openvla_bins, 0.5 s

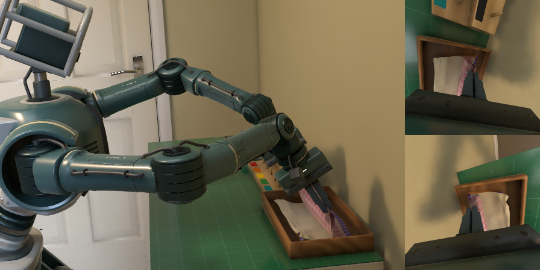R 268 154 1272, 55 79 26, -83 56 6, 2. L 249 103 1477, 55 79 27, 83 -55 -6, 2. Base. Camera 582, -6 -97 -25

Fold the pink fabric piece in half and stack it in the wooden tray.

111 146 131 128 126 133 0 110 147 130 126 127 133 0 128 128 128
